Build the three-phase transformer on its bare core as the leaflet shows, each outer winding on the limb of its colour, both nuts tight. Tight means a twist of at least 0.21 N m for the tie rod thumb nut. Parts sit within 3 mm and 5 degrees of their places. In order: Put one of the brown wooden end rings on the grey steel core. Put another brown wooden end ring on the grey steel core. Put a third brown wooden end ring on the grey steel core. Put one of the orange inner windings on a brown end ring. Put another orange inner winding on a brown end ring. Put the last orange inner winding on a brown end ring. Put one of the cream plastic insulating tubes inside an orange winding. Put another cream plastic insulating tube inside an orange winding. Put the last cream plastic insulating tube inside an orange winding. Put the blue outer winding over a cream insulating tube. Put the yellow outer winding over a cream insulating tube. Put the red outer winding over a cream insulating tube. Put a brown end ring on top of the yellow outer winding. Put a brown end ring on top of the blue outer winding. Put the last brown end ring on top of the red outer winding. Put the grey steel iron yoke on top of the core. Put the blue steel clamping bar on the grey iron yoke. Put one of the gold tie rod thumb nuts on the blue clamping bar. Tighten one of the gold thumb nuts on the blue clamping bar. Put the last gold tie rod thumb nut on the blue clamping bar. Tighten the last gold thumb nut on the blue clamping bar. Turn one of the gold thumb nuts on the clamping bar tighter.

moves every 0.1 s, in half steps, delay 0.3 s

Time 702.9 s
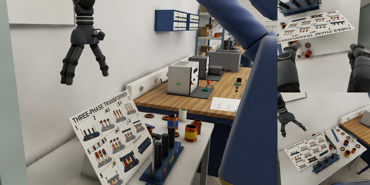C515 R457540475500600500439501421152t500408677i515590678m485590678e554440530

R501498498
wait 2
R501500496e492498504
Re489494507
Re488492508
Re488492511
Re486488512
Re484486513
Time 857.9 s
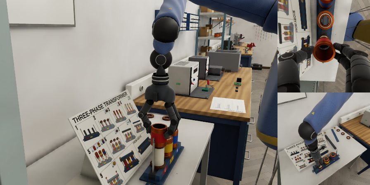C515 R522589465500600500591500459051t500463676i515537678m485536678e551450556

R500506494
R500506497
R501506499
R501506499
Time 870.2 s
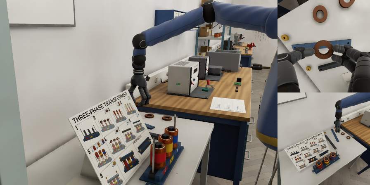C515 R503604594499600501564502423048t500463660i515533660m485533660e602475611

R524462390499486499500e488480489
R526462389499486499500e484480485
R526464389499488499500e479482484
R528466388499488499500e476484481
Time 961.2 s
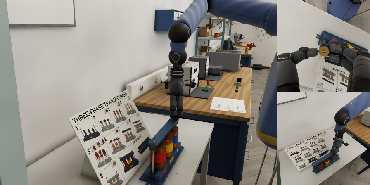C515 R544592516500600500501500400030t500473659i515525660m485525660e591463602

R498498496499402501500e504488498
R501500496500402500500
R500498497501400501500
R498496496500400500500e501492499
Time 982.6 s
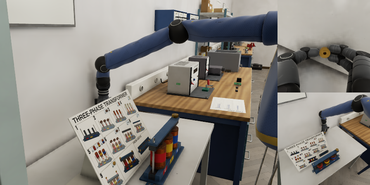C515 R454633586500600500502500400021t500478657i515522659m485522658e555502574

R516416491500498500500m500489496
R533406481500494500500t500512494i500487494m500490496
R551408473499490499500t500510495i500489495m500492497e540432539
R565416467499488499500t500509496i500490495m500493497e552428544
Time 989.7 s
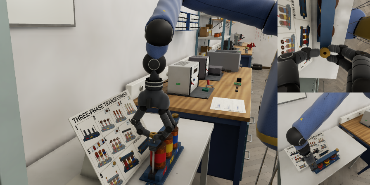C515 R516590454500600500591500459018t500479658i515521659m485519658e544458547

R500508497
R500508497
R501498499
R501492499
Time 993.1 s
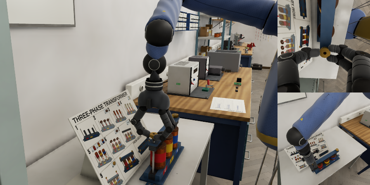C515 R516591454500600500591500459018t500479658i515521659m485519658e544459547

R501508499
R501508499
R501498499
hold
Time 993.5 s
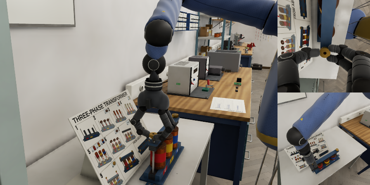C515 R516591454500600500591500459018t500479658i515521659m485519658e544459547

hold
R501498496
hold
hold
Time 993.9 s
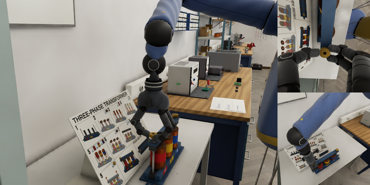C515 R516591454500600500591500459018t500479658i515521659m485519658e544459548

Rt500508497i500492497m500495498
R501496499
hold
R504496496
R505496494
R504500496
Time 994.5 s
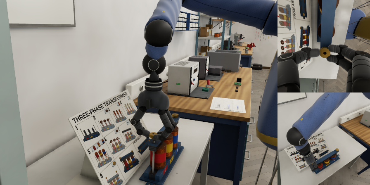C515 R516591454500600500591500459018t500479658i515521659m485519658e544459547

R503506497
R501508499
R501508499
R501508499
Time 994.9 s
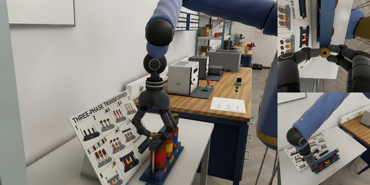C515 R517591454500600500591500460018t500479658i515521659m485519658e544459547

R503508497t500506497i500493497m500496498
R503508497
R501508499
R501494499t500507497
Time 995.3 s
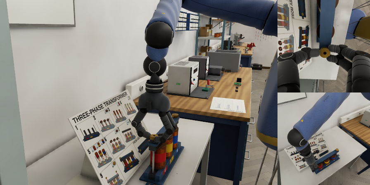C515 R517593454500600500591500459018t500479658i515521659m485519658e543460547

hold
hold
hold
hold
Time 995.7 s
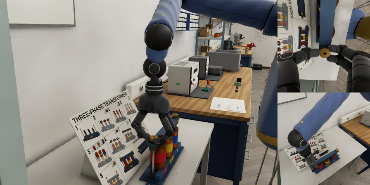C515 R517594454500600500591500459018t500479658i515521659m485519658e543461547

hold
R501498499500542500500
R501498499500582500500
R503500500500602500500e499534516
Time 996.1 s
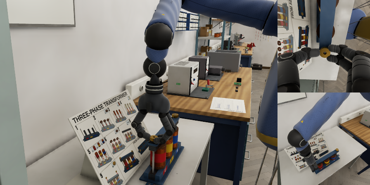C515 R517594454500600500591500459018t500479658i515521659m485519658e543461547

R503500500500602500500
R503500500501602499500
R503498497501602499500e499532513
R503498497501602499500
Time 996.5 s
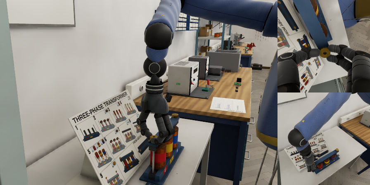C515 R517593454500600500563500422018t500479658i515521659m485519658e543466550

R503498497500602500500e501530511
R504498496500602500500
R504498496501602501500
R503500494501600499500e499528507
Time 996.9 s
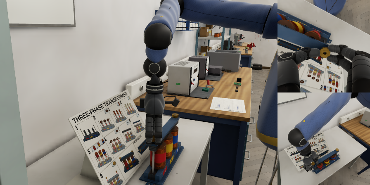C515 R517594454501600500485500401018t500479658i515521659m485519658e543472552

R503498494501598499500
R503498494500596500500
R500498494501594501500e500494497
R500498494501566499500e499464489
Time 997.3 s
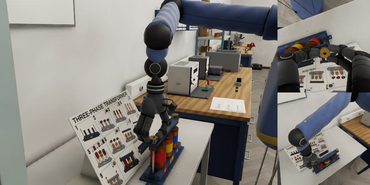C515 R518594454500600500423500436018t500479658i515521659m485519658e543478554

R500498494501530499500
hold
hold
R500498497500500500500
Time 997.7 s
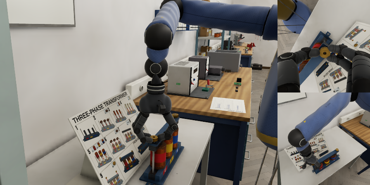C515 R518594454500600500401500484018t500479658i515520659m485519658e542477553

hold
hold
hold
hold
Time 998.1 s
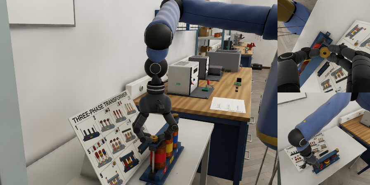C515 R518594454501600500401501488018t500479658i515520659m485519658e543476553

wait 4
R500498497500498500500t500505497i500496498m500497499e501490499
R498498496500496500500t500501500i500499500m500499500e501476493
Rt500499500i500501500m500501500e501470490
R498498496501490501500t500498500i500503500m500503500e501470490
R498498496499456501500t500497500i500504500m500504500
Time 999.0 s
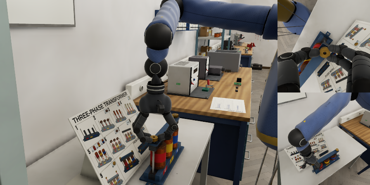C515 R518594454501600500401501487018t500479658i515521659m485519658e543475553

R500498497500422500500e503472494
R499498499500404500500t500498500i500501500
R500496497500400500500e502468489
R500496500500402500500
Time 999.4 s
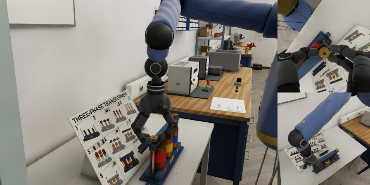C515 R518594454500600500403500474024t500476658i515523659m485522658e543469551

R500496500500402500500t500499500e504472490
R499496499499402501500i500501500m500501501
R499496499499400501500m500502501e505470491
R499496499500400500500
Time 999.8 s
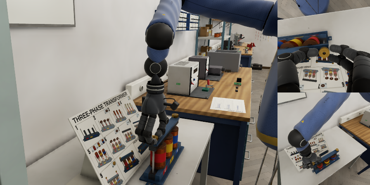C515 R517593454500600500451500413027t500474658i515524659m485523659e543462548

R500496497500402500500e503468484
R500498497500408500500i500500501m500501501e503488497
R498496496500408500500
R500498497500406500500
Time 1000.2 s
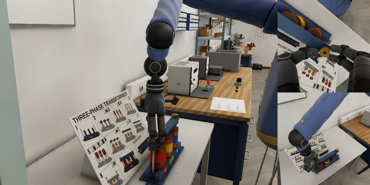C515 R517593454500600500520500402029t500473658i515525659m485525659e544456545

R500496497500402500500
R500496497500398500500e505470486
R498496496499398501500
R500498494499398501500e505468480
